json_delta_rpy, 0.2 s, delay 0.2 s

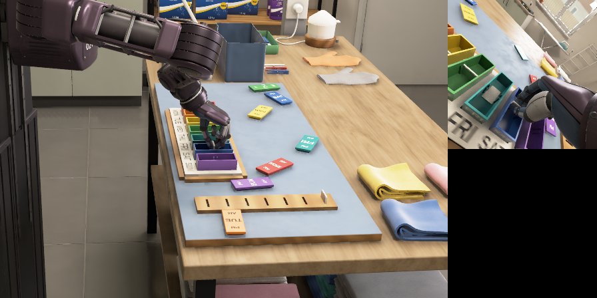R 393 60 68, 0 0 -100, 96 28 0, 1, tips 13 32 104, 20 46 105, 6 45 105, -8 35 50, -18 34 45. Base. Camera 558 -1537 773, -8 91 -41, 99 11 5

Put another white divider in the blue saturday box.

{"arm": {"position": {"x": -0.1, "y": -0.1, "z": -3.3}, "grip": 0.00}}
